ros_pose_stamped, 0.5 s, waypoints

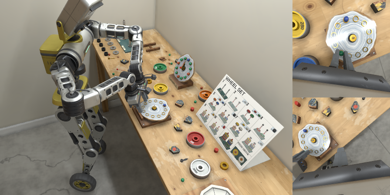R 435 -251 173, 30 0 -96, 1 -100 0, 0. L 446 -60 86, 30 -3 -95, -11 -99 -1, 14. Base. Camera 541 -1175 1088, -6 74 -66, 99 10 2
right_pose: {position: {x: 0.4348, y: -0.2506, z: 0.1727}, orientation: {x: -0.989, y: -0.003, z: -0.149, w: 0.001}}
right_gripper: {position: 0.0000}
left_pose: {position: {x: 0.4461, y: -0.0604, z: 0.0859}, orientation: {x: 0.987, y: -0.057, z: 0.151, w: 0.005}}
left_gripper: {position: 0.0139}
base: {forward: 0.0000, left: 0.0000, turn_left: 0.000}

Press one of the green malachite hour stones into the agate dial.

right_pose: {position: {x: 0.4348, y: -0.2506, z: 0.1728}, orientation: {x: -0.989, y: -0.002, z: -0.149, w: 0.001}}
right_gripper: {position: 0.0002}
left_pose: {position: {x: 0.4448, y: -0.0592, z: 0.0858}, orientation: {x: 0.988, y: -0.052, z: 0.148, w: 0.005}}
left_gripper: {position: 0.0000}
base: {forward: 0.0004, left: 0.0000, turn_left: 0.000}
